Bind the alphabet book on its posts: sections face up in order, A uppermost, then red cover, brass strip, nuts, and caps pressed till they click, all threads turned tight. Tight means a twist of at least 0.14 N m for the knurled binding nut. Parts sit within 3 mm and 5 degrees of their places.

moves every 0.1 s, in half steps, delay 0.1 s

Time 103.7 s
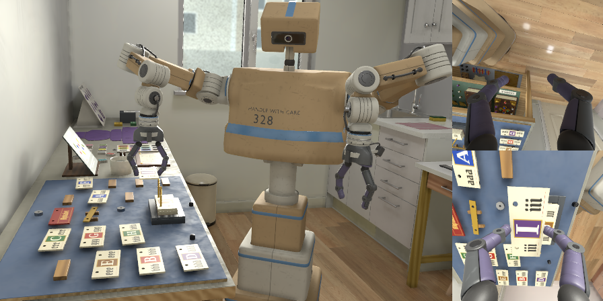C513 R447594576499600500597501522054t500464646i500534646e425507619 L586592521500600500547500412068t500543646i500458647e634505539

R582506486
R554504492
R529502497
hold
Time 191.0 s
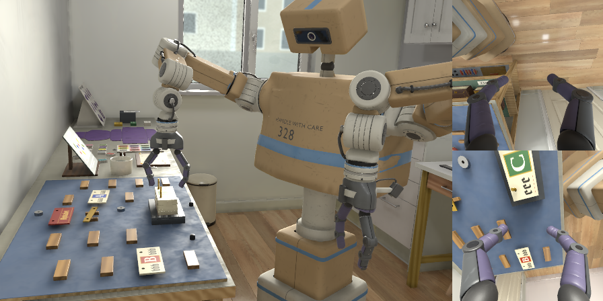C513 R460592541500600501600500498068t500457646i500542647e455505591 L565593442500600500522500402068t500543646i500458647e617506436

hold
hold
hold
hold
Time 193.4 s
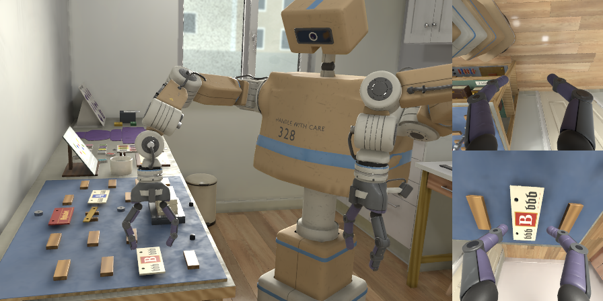C513 R458614490505598483596500527068t500457646i500542647e470525553 L568593442500600500524500403068t500543646i500458647e618505436

R496516503499502502500
R497532501499504502500
R498540499
R500534500
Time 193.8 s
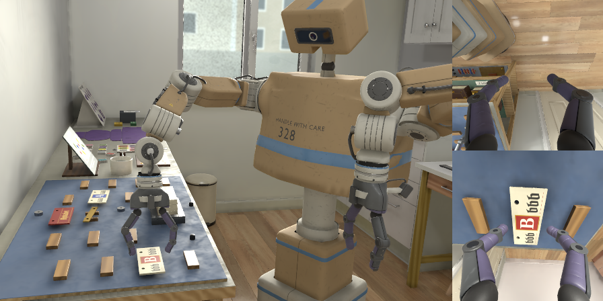C513 R458620489504599483597500525068t500457646i500542647e471530551 L568593442500600500524500403068t500543646i500458647e618506436

R500520500t500506500i500494500
R501510503t500502500i500498500
R501504503t500505499i500492499
Rt500505500i500495500
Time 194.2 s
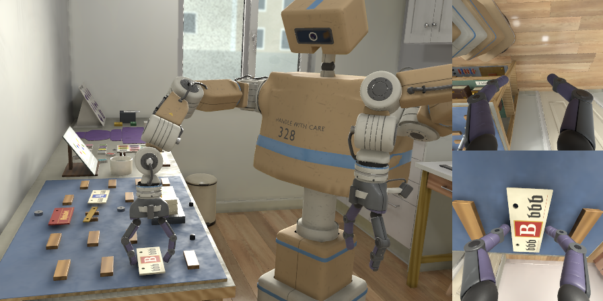C513 R457623489504598483597500525061t500461646i500538646e471532550 L568593442500600500524500403068t500543646i500458647e618505436

Ri500495500
Rt500500501i500500501
Rt500502499i500494499
Rt500506499i500489498
hold
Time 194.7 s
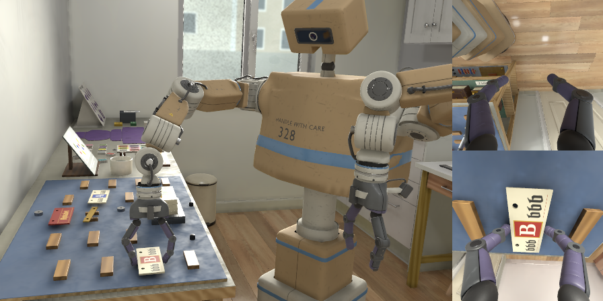C513 R457623489504598483597501525054t500463646i500534646e471533550 L568593442500600500524500403068t500543646i500458647e618506436

Rt500508499i500490498
hold
R502496505
R503496508
hold
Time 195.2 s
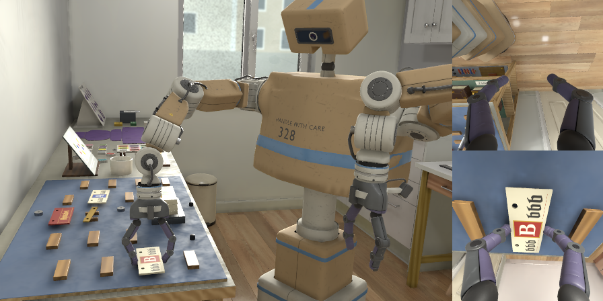C513 R458623489504598483597500525054t500464646i500534646e471532551 L568593441500600500524500403068t500543646i500458647e618506436

R500498504
hold
hold
R502482505
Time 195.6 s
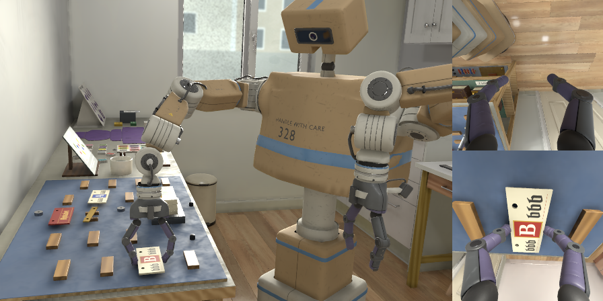C513 R458623489504598483597501525054t500464646i500534646e471532551 L568593441500600500524500403068t500543646i500458647e618506436

R502466510
R502452530
R502444557e456446554
R502446584501502498500e445446577
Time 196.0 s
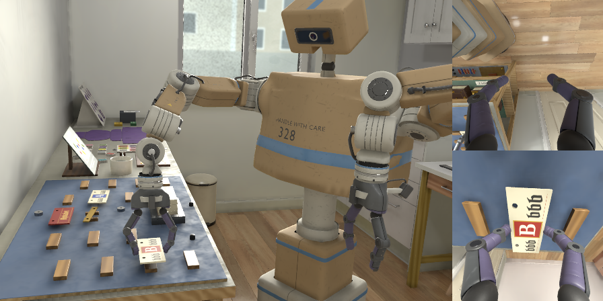C513 R458615494503598483597501525054t500464646i500534646e465524558 L568593441500600500524500403068t500543646i500458647e618506436

R504456597501502498500e446458587
R505460604e452464592
R505464604e462470591
R504464601501500498500e471472591
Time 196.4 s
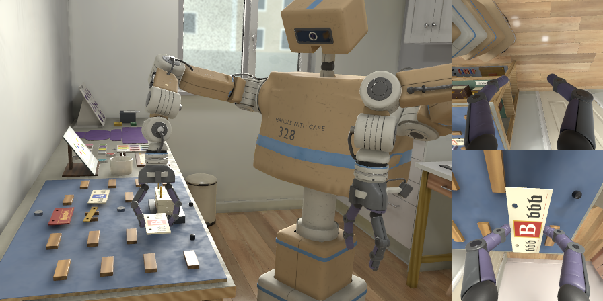C513 R459607515503598482597501524053t500464646i500534646e455516578 L568593442500600500524500403068t500543646i500458647e618506436

R502462600501502498500
R503462603
R505462604
R504466606
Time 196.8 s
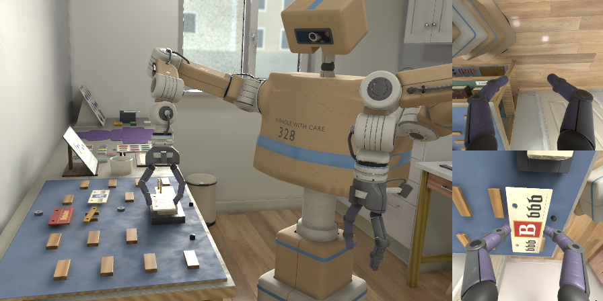C513 R460599535503598482597501523053t500464646i500534646e452511599 L567592442500600500524500403068t500543646i500458647e618506436

R505472604
R504480606504502497500
R505488608
R505496604
